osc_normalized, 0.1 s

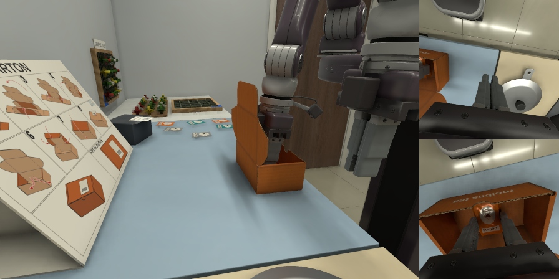R 425 84 32, 12 1 -99, 3 100 1, 45. L 380 296 121, 7 0 -100, 2 100 1, 6. Base. Camera 629 529 258, -16 -93 -34, -99 17 -2

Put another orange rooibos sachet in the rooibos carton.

[0.000, 0.000, 0.000, 0.000, 0.000, 0.000, -0.67, 0.000, 0.000, 0.000, 0.000, 0.000, 0.000, 0.83, 0.000, 0.000, 0.000]
